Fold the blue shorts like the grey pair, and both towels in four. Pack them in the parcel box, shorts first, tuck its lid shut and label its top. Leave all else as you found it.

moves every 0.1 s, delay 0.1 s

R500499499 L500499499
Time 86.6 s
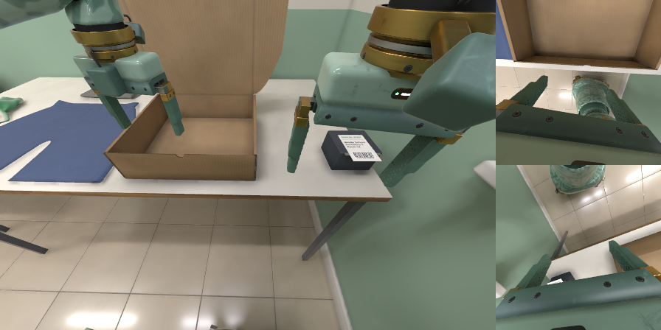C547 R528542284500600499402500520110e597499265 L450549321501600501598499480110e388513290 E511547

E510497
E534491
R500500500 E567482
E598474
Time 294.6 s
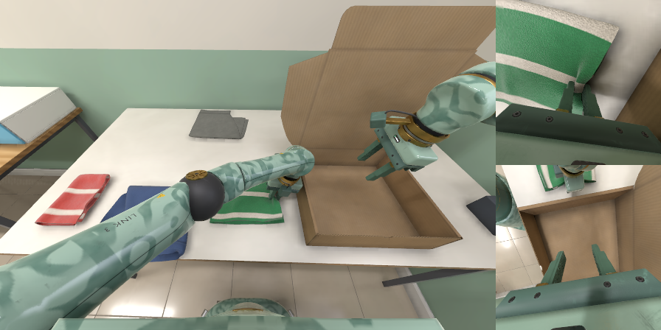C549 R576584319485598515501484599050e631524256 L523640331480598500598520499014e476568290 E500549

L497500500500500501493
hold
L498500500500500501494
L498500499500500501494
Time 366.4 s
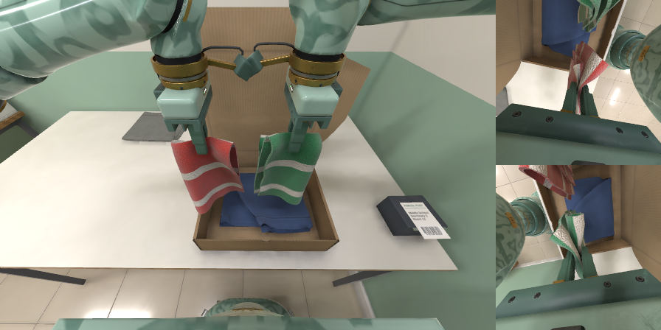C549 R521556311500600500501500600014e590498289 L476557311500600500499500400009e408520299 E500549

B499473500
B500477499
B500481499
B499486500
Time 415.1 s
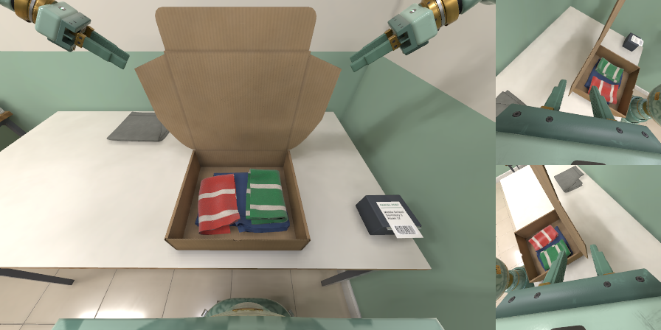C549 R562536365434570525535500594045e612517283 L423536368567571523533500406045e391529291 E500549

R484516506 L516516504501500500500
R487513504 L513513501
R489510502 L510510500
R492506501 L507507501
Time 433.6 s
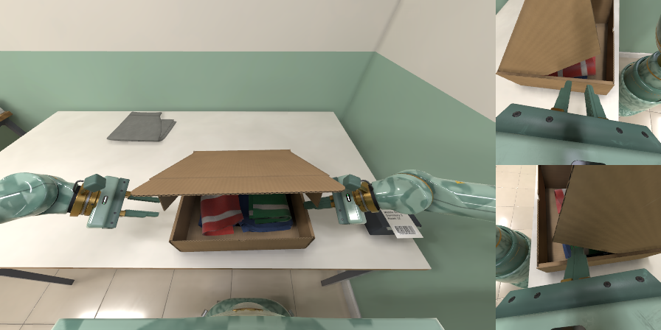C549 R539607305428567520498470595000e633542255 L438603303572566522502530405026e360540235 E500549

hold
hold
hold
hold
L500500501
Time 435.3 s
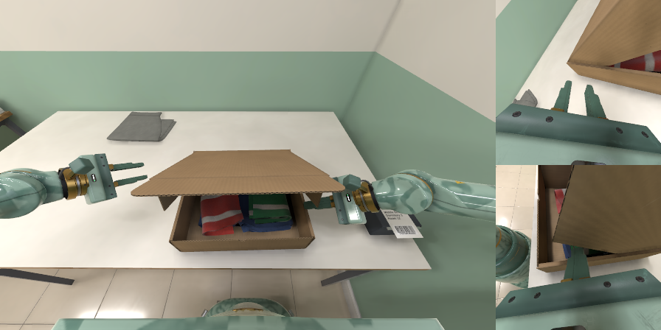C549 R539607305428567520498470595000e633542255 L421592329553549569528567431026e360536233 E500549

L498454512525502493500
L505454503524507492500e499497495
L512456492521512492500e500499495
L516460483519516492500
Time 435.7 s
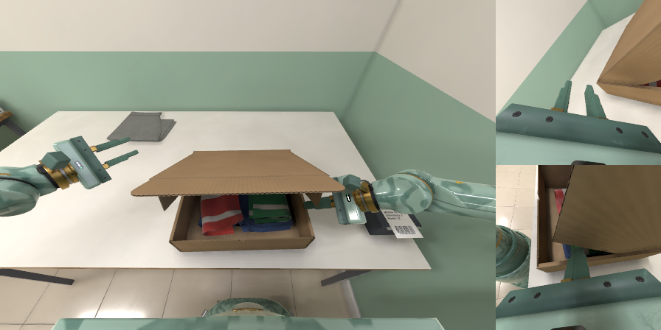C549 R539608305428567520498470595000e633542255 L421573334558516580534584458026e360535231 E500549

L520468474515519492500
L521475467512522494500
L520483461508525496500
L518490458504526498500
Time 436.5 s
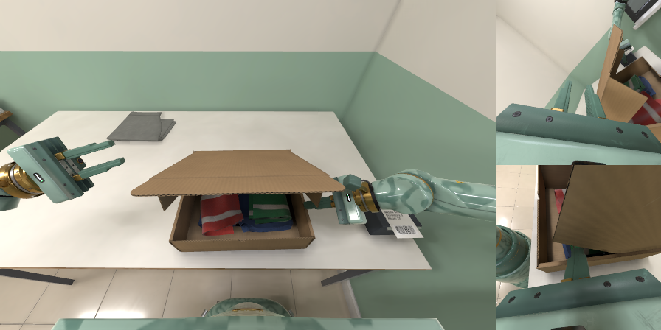C549 R539607305428567520498470595000e633542255 L435557307595491531522589460026e360530228 E500549

L502507471495516504500e500501499
L500507477495513504500
L499505482496510503500
L499504489497506502500
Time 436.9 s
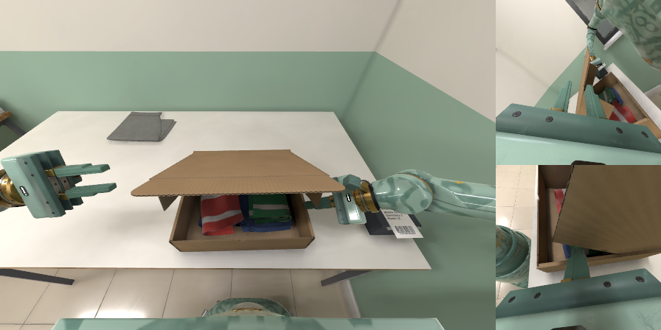C549 R539607305428567520498470595000e633542255 L436560294600498508506587451026e360530228 E500549

L500502495499503501500
L500500498
hold
hold
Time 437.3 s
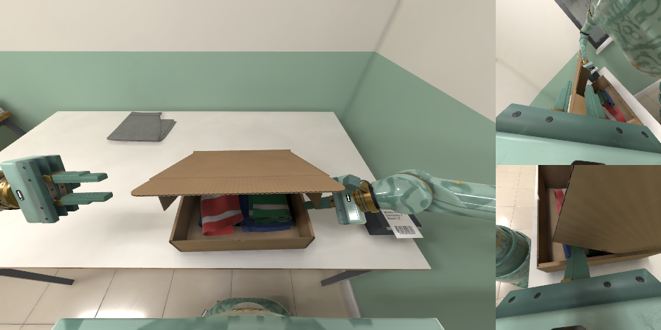C549 R539608305428567520498470595000e633542255 L436561291600500503501586448026e360530228 E500549

hold
R510499501 L503500500
R520498501 L505500500
R523497499 L506499499
R520496499 L506499499
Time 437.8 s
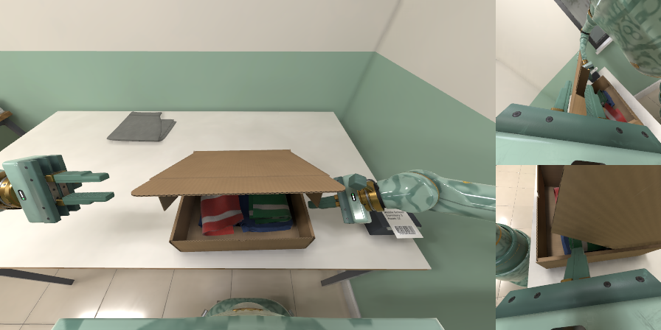C549 R542607306428567520498470595000e634542251 L436561291600500502501586448026e360530228 E500549

R517495500 L506500500
R514494501499500500500 L505500500
R511491501498501497500 L505500500
R508486500497502495500 L505500500
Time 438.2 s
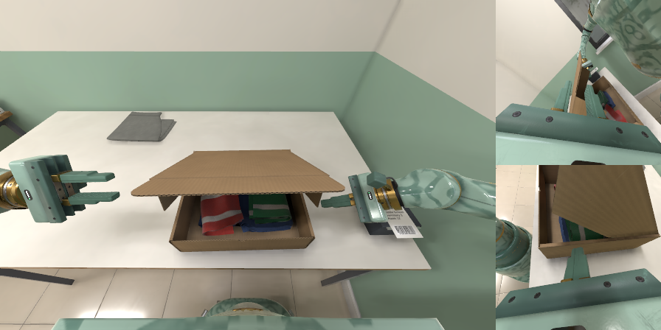C549 R551605306428567520498470595000e636542244 L439561291600500502501586448026e360531228 E500549

R507479500496502494500 L504500500
R506472501496501493500 L504499499
R506467501496501493500 L505499499
R505464502496502494500 L505500500
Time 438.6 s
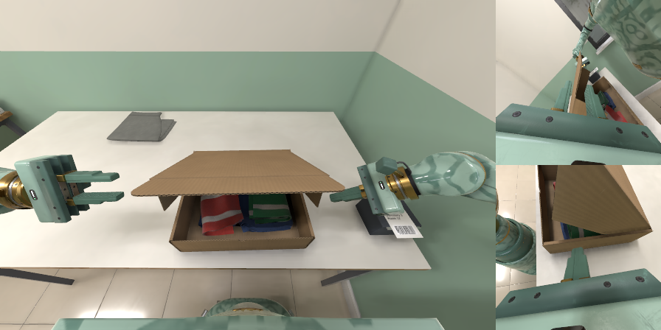C549 R555596306435574518498475597000e636540242 L441561291600500502501586448026e360532229 E500549

R505462502496502494500 L504500500
R504461502496501494500 L504499500
R503463502496501494500 L504499500
R501467502496501493500e496484515 L504500500e500501500
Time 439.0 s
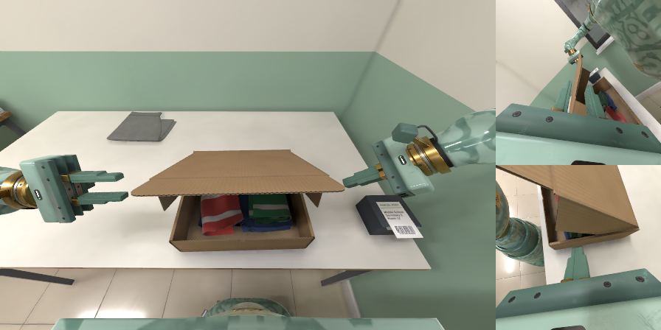C549 R557580306443581515499481598000e636536243 L443561291600500502501586448026e360533230 E500549

R497470502495501491500 L505500500
R492472502494501490500 L505500499
R486475502493501489500 L504500500
R480475502494501489500 L504499500
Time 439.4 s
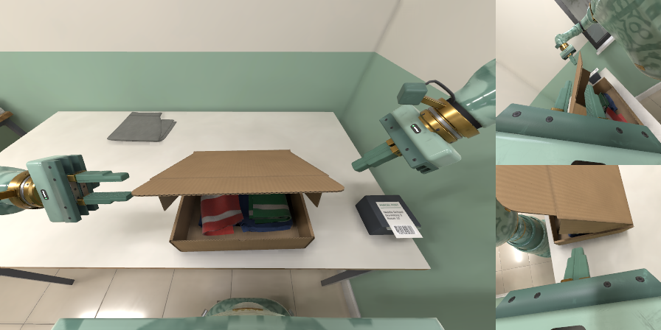C549 R556567307454588509499489599000e633529252 L445561291600500503501586449026e360534231 E500549

R475476502494501489500 L505499500
R475478501494500490500e472467533 L505500499
R484486500496500494500e482478518
Re493493506
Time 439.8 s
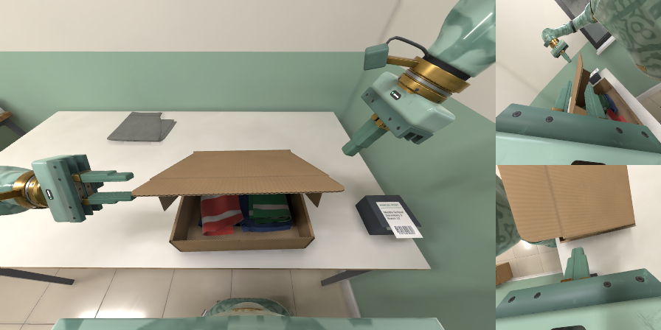C549 R546557308469595501498499600000e623515268 L447561291600500502501586448026e360535231 E500549

hold
R501500500
L501500500
L505500501
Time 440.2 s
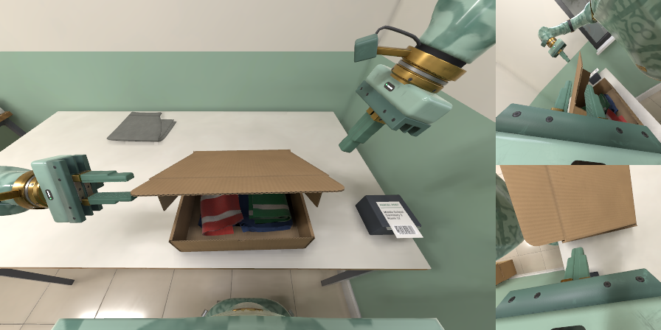C549 R545555308471596500499500600000e621513269 L448561291600500503501586449026e360534231 E500549

L511500501499500500500
L513500500
L511501500499500500500
L507501500
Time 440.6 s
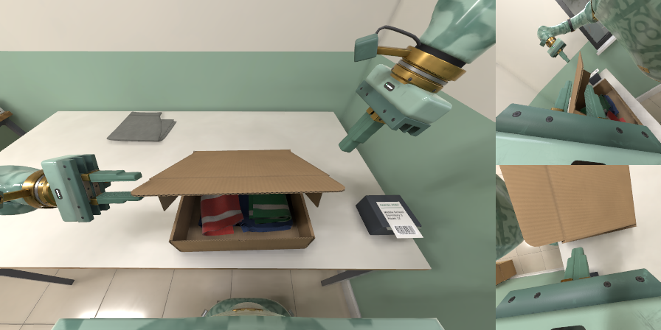C549 R545555308471596500499500600000e621513269 L451561292600500502501585448026e360537233 E500549

L505500500499500500500
hold
hold
hold
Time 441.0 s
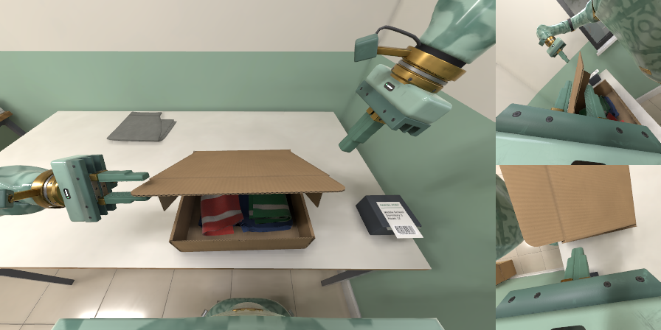C549 R545555308471596500499500600000e621514269 L454561292600500502502585447026e360539234 E500549

L500500499500500500487
hold
L500500500
hold
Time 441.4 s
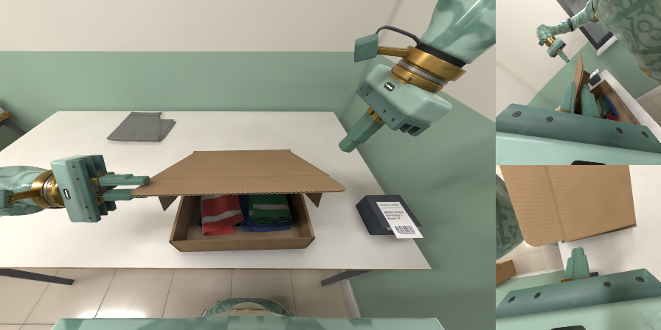C549 R545555308471596500499500600000e621514269 L454561292600500502501584447013e360538234 E500549

L500500500500500500487
hold
hold
hold
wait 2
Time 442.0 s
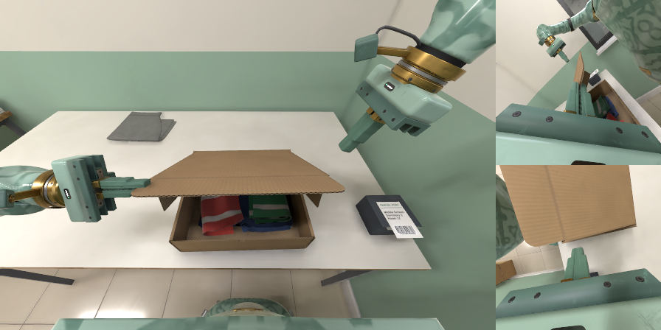C549 R545555308471596500499500600000e621514269 L454561292600500502501584446002e360539234 E500549

L500500499504500500500
L500501499510500500500
L500502498514500500500
L500504497516500500500
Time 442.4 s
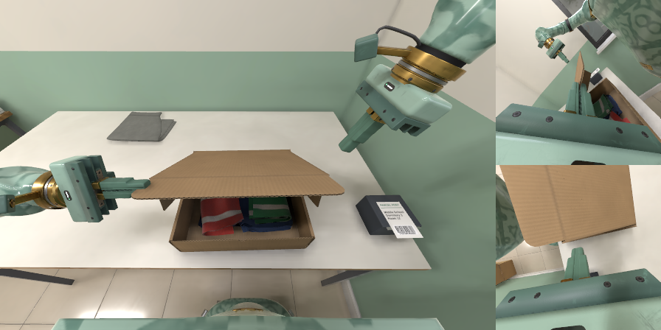C549 R545555308471596500499500600000e621514269 L454562292600500502501589454002e360539234 E500549

L500505497516500500500
L500505498516500501500
L500505498517500501500
L500505499517499500500
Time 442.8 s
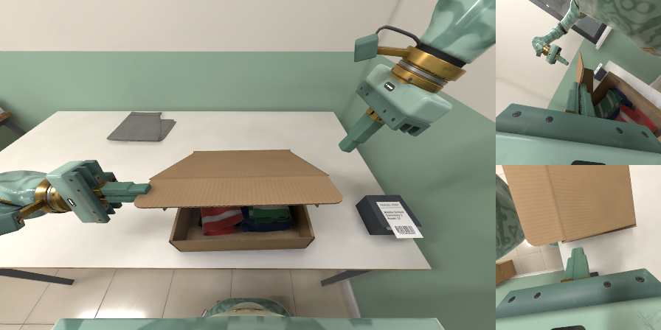C549 R545555308471596500499500600000e621514269 L454564291600500502500597475003e360539234 E500549

L500504500517499500500
L500504500517500500500
L500505500517500500500
L500505500517499500500
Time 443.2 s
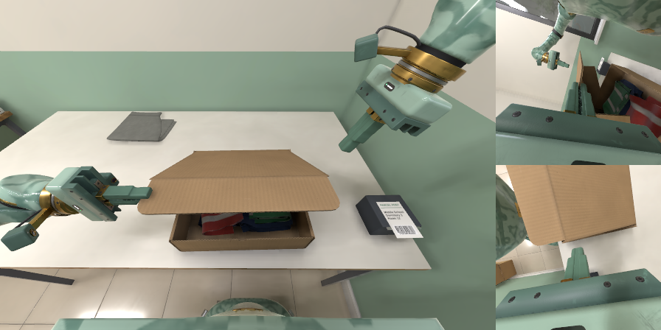C549 R545555308471596500499500600000e621514269 L454566290600500502500600498003e360540234 E500549

L500505500517499501500
L500504501517499501500
L500504501517499500500
L500505501517499500500
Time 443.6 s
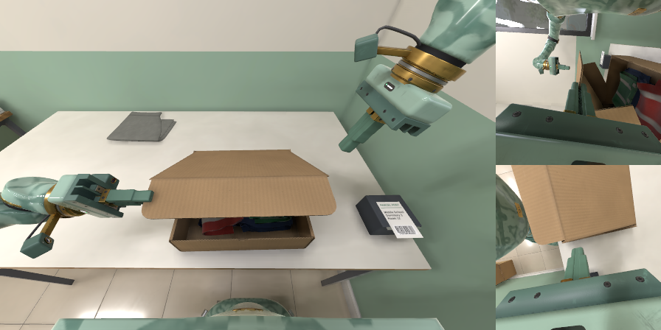C549 R545555308471596500499500600000e621514269 L454568290600500502499598519003e360540235 E500549

L500505501517499500500
L501505502517500500500
L501505502517500500500
L500505501517500500500
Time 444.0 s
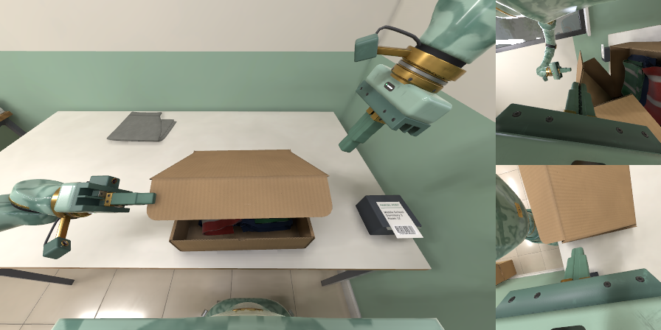C549 R545555308471596500499500600000e622514269 L454571291600500502499590544003e360542236 E500549

L500504501516500500500
L500504502516500500500
L500504502517500500500
L500504502517500500500
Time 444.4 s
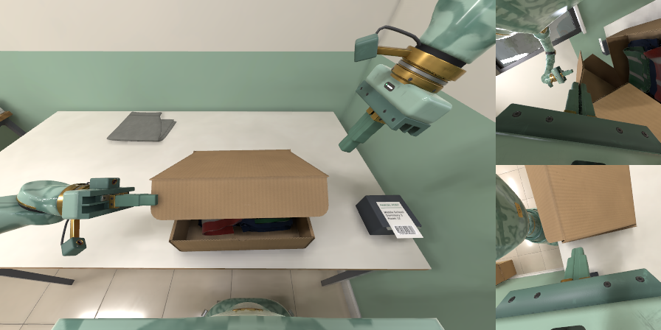C549 R545555308471596500499500600000e621514269 L454573292600500502499577564003e360544237 E500549

L501504502516500500500
L501504502515500500500
L500504502514499500500
L500503502514500500500
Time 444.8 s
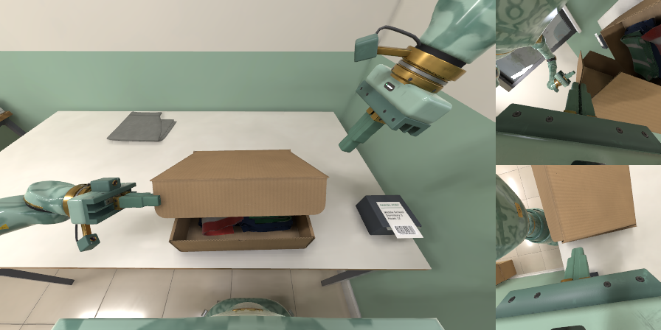C549 R545555308471596500499500600000e621514269 L454575293600500502498561579002e361546238 E500549

L500503503513500500500
L500503502513500500500
L500504502513500500500
L501504501513500500500
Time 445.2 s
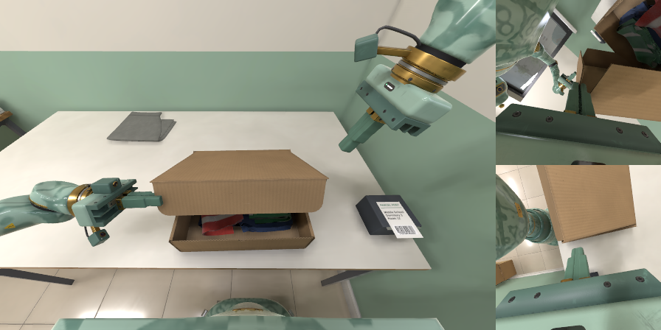C549 R545555308471596500499500600000e621514269 L454577294600500502498545589002e361548239 E500549

L501505500512499500500
L501505499508500500500
L501506498506500500500
L501508497506500500500
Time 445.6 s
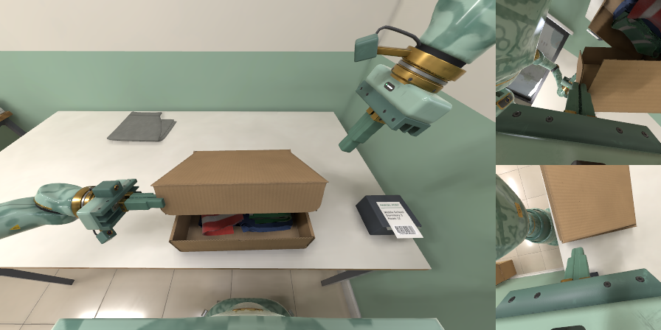C549 R545555308471596500499500600000e621514269 L454579294600500502498533594002e361549239 E500549

L500508497505500500500
L500509496505500500500
L500510495506500500500
L500510494506500500500
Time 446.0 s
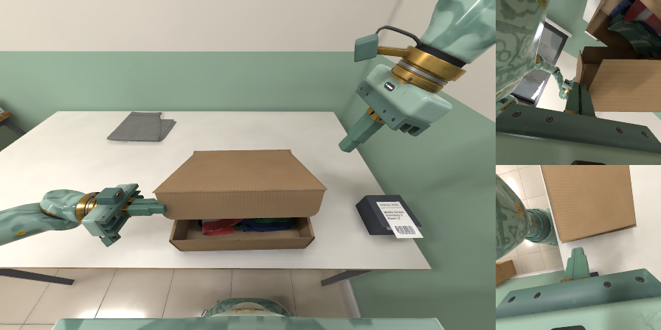C549 R545555308471596500499500600000e621514269 L454583293600500503497528596002e361550239 E500549

L501508495
hold
hold
hold
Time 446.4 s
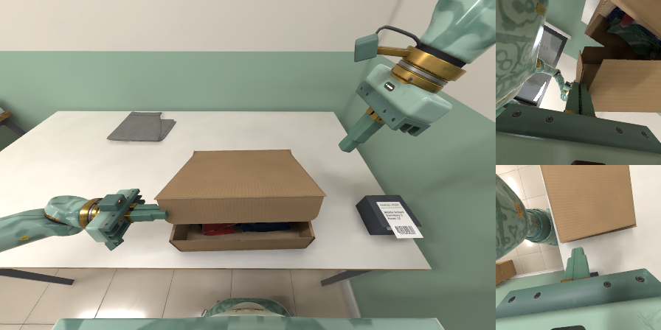C549 R545555308471596500499500600000e621513269 L454587292600500503497524597002e362551239 E500549

L500499499
R498500499 L500500499
R489504497 L500503498503501500500
R479508496500500499500 L500506497504501500500
R475510496500500498500 L500507496504500500500
R475511495500500498500 L500507496504500500500
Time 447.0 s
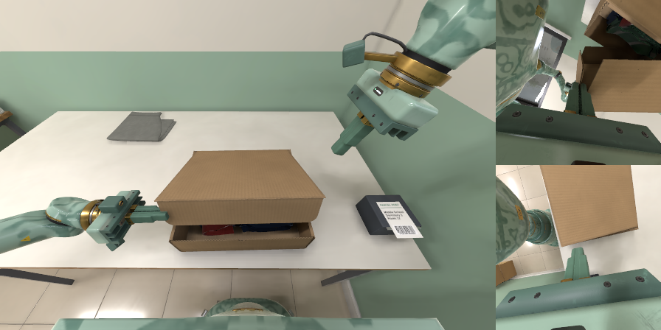C549 R540557307471596500499500600000e619513272 L454588291600500503497522597002e362552239 E500549

R477511495 L500507496504500500500
R478511495501500499500 L500507497504500500500
R480511495 L501507497504501500500
R481511496500500499500 L501507497
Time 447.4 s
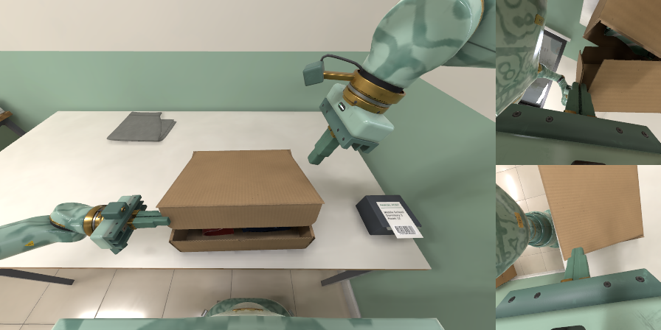C549 R530562305474597500499500600000e612512280 L454591290600500503497519598002e362553239 E500549

R482512496 L501507497503500500500
R483512496 L500507498504500500500
R484512496 L500507498504500500500
R485512497 L501507498504500500500e501502503
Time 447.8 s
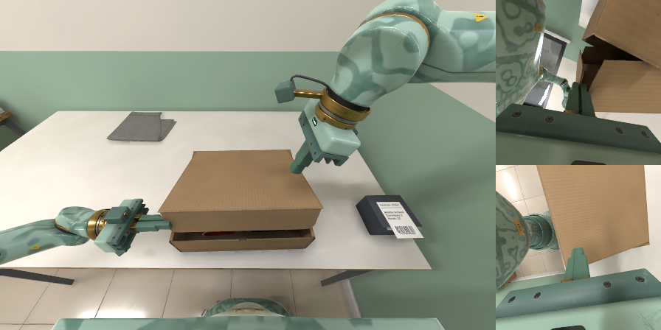C549 R522568304475597500499500600000e606512286 L454595289600500503497515599002e362555239 E500549

R485513497 L501507498504500500500
R486513496 L501506498504500500500
R488514496 L500507498504500500500
R489514497 L500506498504501500500
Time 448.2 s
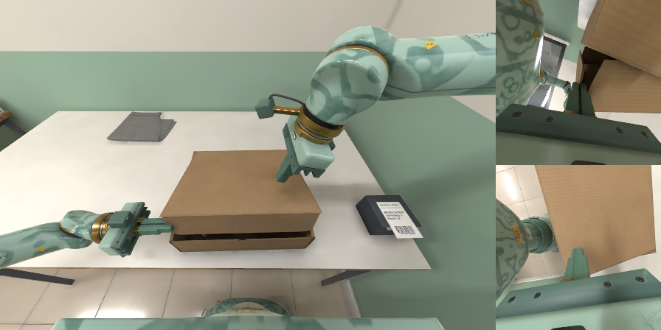C549 R516573303475597500499500600000e600514291 L454598288600500503497512599002e363556240 E500549

R489513497 L501506498504501500500
R490512498 L501506499503500500500
R495508498e494500503 L500503499503500500500
hold
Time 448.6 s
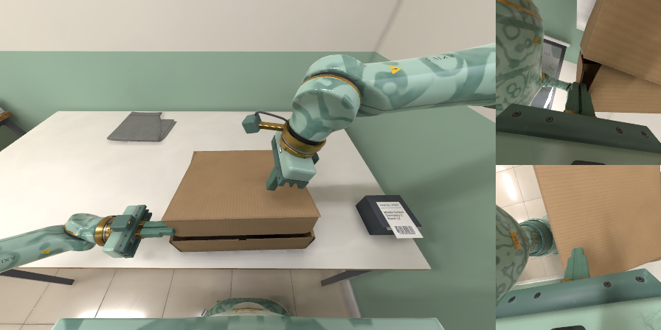C549 R511580301475597500499500600000e596517294 L454601288600500503497508600002e363558240 E500549

hold
hold
L500502499502500500500
L500505499503500500500
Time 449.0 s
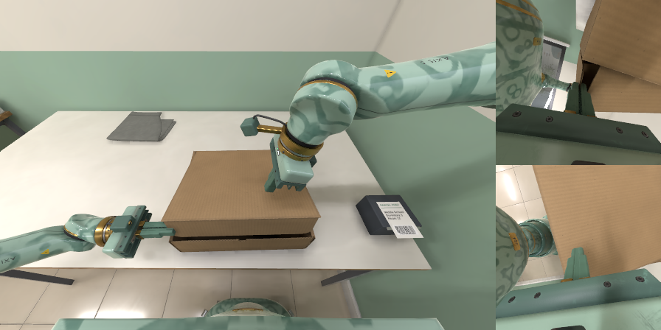C549 R510580301475597500499500600000e595516294 L454601287600500503497507600002e363558240 E500549

L500506499504500500500
L501505499504500500500
L501505499504500500500
L501505499505500500500
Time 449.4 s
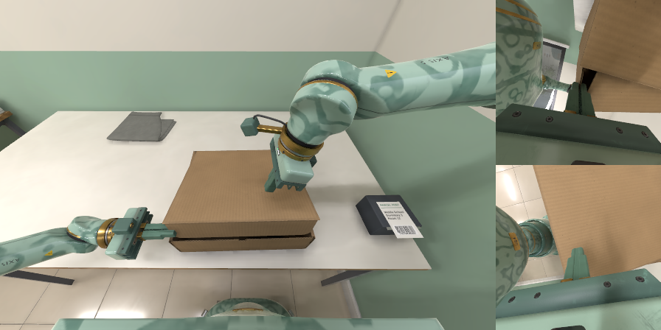C549 R510580301475597500499500600000e596516294 L454604287600500503497504600002e364560240 E500549

hold
hold
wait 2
L500501500
L500502500
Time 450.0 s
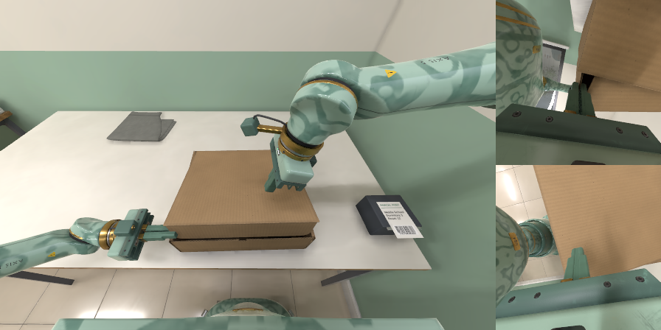C549 R510580301475597500499500600000e596516294 L454605287600500503497501600002e364561240 E500549

L501503499503501500500
L501503499
L501502499
L501502499502500500500
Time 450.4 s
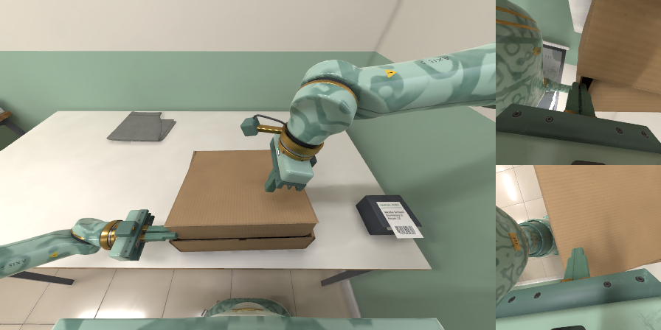C549 R510580301475597500499500600000e596516294 L454606287600500503497499600002e364562241 E500549

hold
hold
hold
hold
R490509498 L500501500
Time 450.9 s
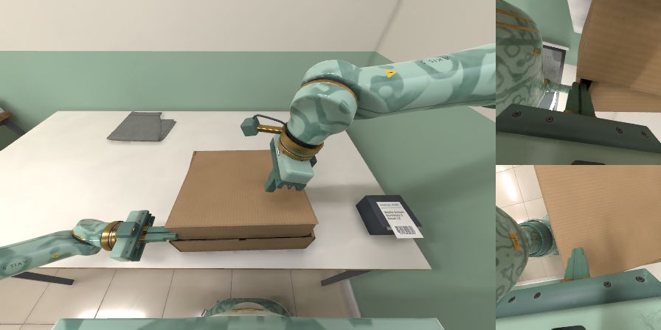C549 R510580301475597500499500600000e596516294 L454607287600500503497499600002e365562241 E500549

R480518496 L500502499
R477520495 L500502499
R479519495 L500502499
R484518495 L501502499500500500500
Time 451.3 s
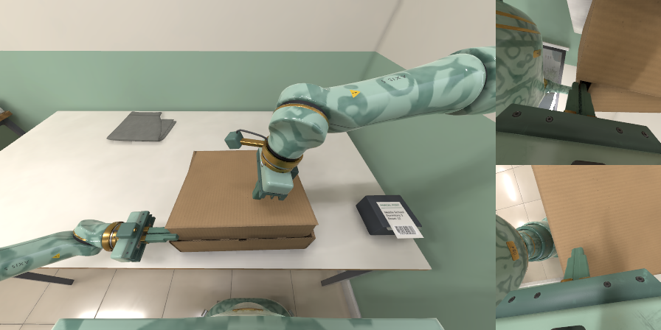C549 R503587300476597499499500600000e589519298 L454608287600500503497499600002e365563240 E500549

R487516496 L501502499
R489514497 L500502499
R491513497 L500503499
R493512497 L500503499
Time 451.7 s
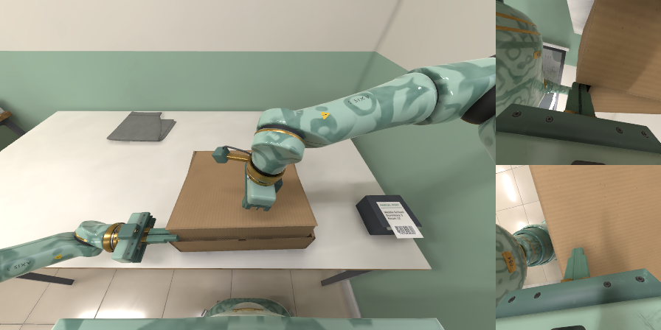C549 R497594298475597500499500600000e581523302 L454609286600500503497500600002e365563241 E500549

R495511497 L500502498500500500500
R496510498 L500502498
R497508498 L500502499
R498504499
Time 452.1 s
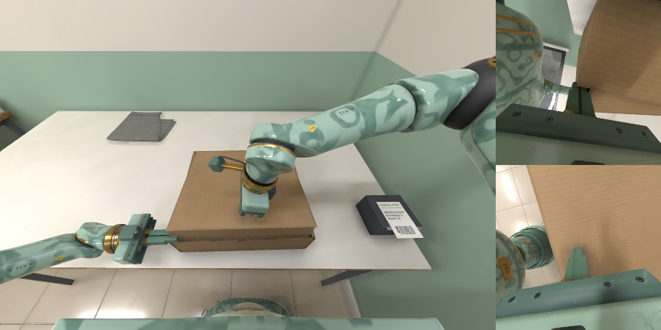C549 R494599297475597500499500600000e578526304 L454610286600500503497501600002e365564241 E500549

R500501499
hold
hold
R500504500 L500500499
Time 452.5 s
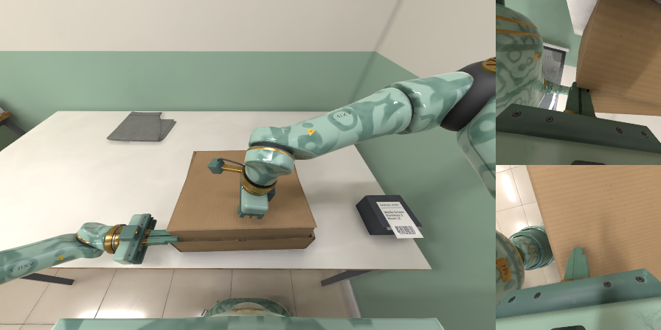C549 R494600297475597500499500600000e577527304 L454611286600500503497500600002e365564241 E500549

R500507500 L500500499500500500510
R500505500 L500499499499500500506
L500498500498500500500
hold
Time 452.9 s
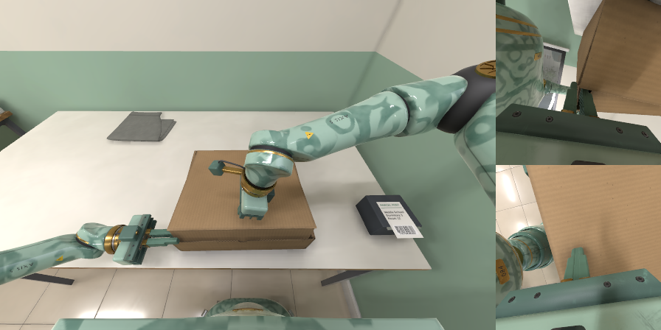C549 R494602297475597500499500600000e577528304 L454611286600500503497502600007e365564241 E500549

hold
L498500499
L494499499
L489499499
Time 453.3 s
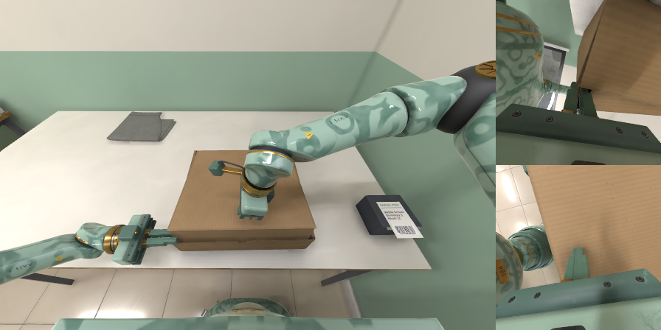C549 R494602297475597500499500600000e577528304 L454610286600500503497503600007e365564241 E500549

L484500499
L482499499
L481498500
L480497500
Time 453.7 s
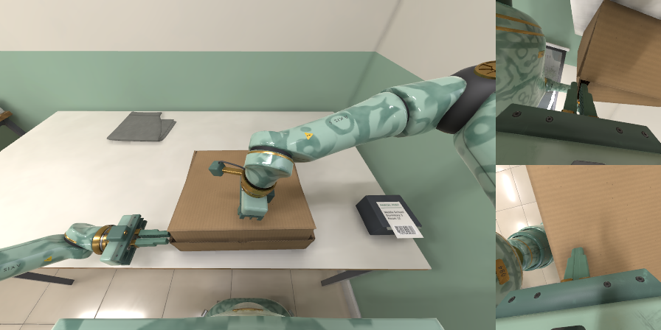C549 R494602297475597500499500600000e577529304 L446610286600500503497503600007e364561239 E500549

L478495499
L475492499
L475490499
L485493500
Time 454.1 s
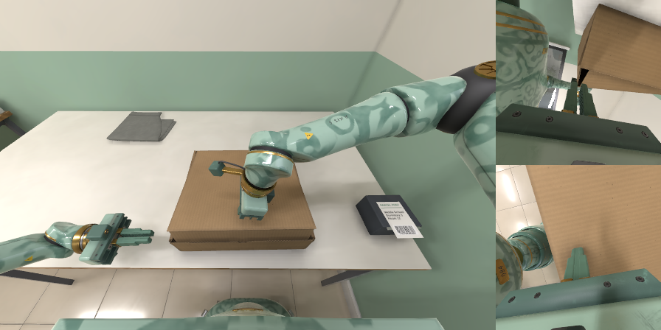C549 R494602297475597500499500600000e577529304 L436607285600500503497503600007e362556238 E500549

L496498500
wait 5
L500500500
hold
hold
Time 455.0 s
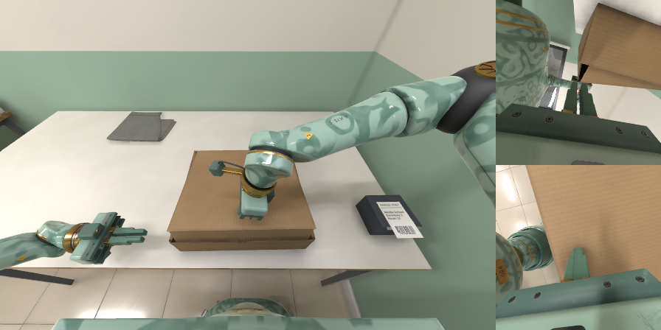C549 R494602297475597500499500600000e577529304 L433607285600500503497503600007e362554237 E500549

R500504499
R500509499
R500511499
R500510499
R501509499
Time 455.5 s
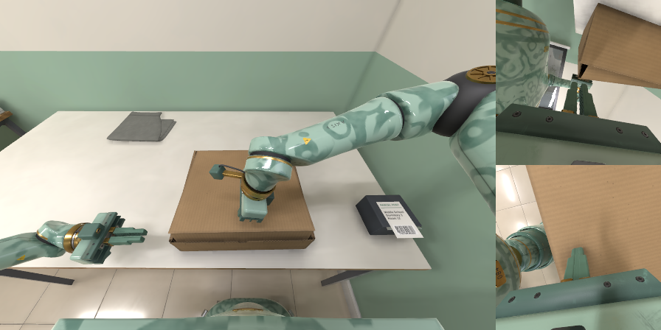C549 R494605297475597500499500600000e577530305 L433607285600500503497503600007e362554237 E500549

R501509499
R501508499
R500507499
R500507499
